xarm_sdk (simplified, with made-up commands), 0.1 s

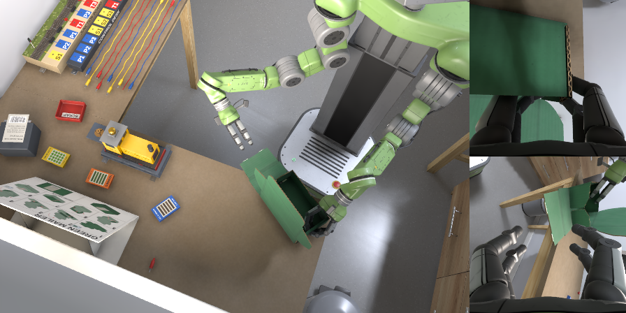R 446 -278 855, 29 78 -56, 39 43 81, 78, tips 18 -47 146, 18 46 147, -18 47 147, -18 -46 147. L 602 101 868, 73 -18 -67, 24 97 0, 3, tips 18 12 144, 18 -6 141, -18 -11 143, -18 8 142. Base. Camera 1019 27 2281, -33 -19 -92, -55 84 2
right.set_servo_cartesian([446.5, -277.6, 855.0, 124.5, -10.4, 152.4])
right.set_gripper_position(523)
right.move_thumb(18.2, -47.4, 146.2)
right.move_index(18.4, 46.3, 146.6)
right.move_middle(-18.4, 46.7, 146.6)
right.move_ring(-18.4, -46.5, 146.5)
left.set_servo_cartesian([601.5, 101.5, 868.4, -179.9, 48.3, 166.4])
left.set_gripper_position(19)
left.move_thumb(18.3, 12.3, 143.6)
left.move_index(18.4, -6.5, 141.4)
left.move_middle(-18.4, -10.8, 143.2)
left.move_ring(-18.4, 8.1, 142.1)
base.move(0.0, 0.0, 0.0)

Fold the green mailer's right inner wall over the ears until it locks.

right.set_servo_cartesian([438.5, -276.3, 826.9, 122.3, -3.9, 156.8])
right.set_gripper_position(527)
right.move_thumb(18.1, -48.2, 146.6)
right.move_index(18.4, 46.5, 146.7)
right.move_middle(-18.4, 46.6, 146.7)
right.move_ring(-18.4, -46.7, 146.5)
left.set_servo_cartesian([599.1, 102.3, 856.1, -180.0, 47.2, 166.4])
left.set_gripper_position(0)
left.move_thumb(18.3, -8.2, 132.0)
left.move_index(18.4, 18.5, 126.4)
left.move_middle(-18.4, 19.5, 125.3)
left.move_ring(-18.4, -18.1, 126.1)
base.move(-0.1, 0.0, 0.0)
